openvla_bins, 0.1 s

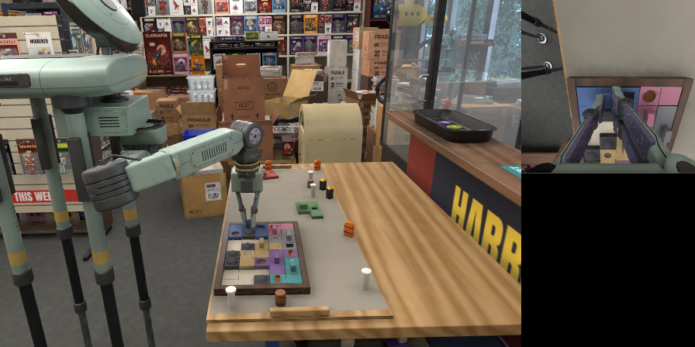R -34 129 1113, 2 94 34, 100 -2 -1, 11. Base. Camera 550, -2 -94 -34

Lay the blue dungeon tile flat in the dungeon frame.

128 128 128 128 129 128 1 128 128 128
